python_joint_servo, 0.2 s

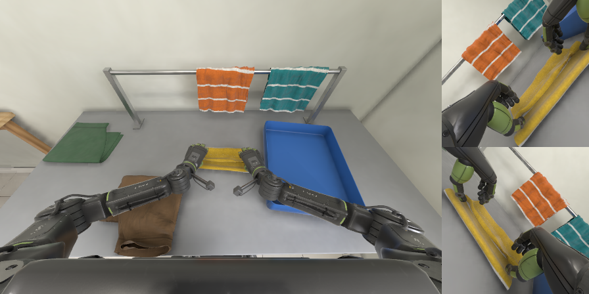R joints 27 42 -68 116 -22 -55 66, 466 -106 32, 49 1 -87, 82 34 47, 32, tips 15 23 125, 21 70 125, 4 70 125, -13 70 122, -27 73 110. L joints 32 38 -72 111 -21 -56 67, 488 85 32, 50 0 -87, -81 35 -47, 31, tips 15 -24 124, 21 -70 125, 4 -70 125, -13 -70 122, -28 -72 110. Torso joints 429. Base. Head 0 52. Camera 97 0 611, 61 0 -79, 0 -100 0
right.servo_j([0.463, 0.734, -1.186, 2.020, -0.391, -0.953, 1.155])
right.gripper.move(0.032)
right.move_thumb(0.015, 0.023, 0.125)
right.move_index(0.021, 0.070, 0.125)
right.move_middle(0.004, 0.070, 0.125)
right.move_ring(-0.013, 0.070, 0.122)
right.move_little(-0.027, 0.073, 0.110)
left.servo_j([0.565, 0.666, -1.258, 1.941, -0.370, -0.971, 1.164])
left.gripper.move(0.031)
left.move_thumb(0.015, -0.024, 0.124)
left.move_index(0.021, -0.070, 0.125)
left.move_middle(0.004, -0.070, 0.125)
left.move_ring(-0.013, -0.070, 0.122)
left.move_little(-0.028, -0.072, 0.110)
torso.move(0.429)
base.move(0.000, 0.000, 0.000)
head.move(0.000, 0.908)

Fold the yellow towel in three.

right.servo_j([0.501, 0.734, -1.188, 2.025, -0.295, -0.972, 1.117])
right.move_thumb(0.015, 0.023, 0.124)
right.move_index(0.021, 0.071, 0.125)
right.move_ring(-0.013, 0.071, 0.121)
left.servo_j([0.612, 0.669, -1.276, 1.948, -0.278, -0.992, 1.141])
left.move_thumb(0.015, -0.023, 0.124)
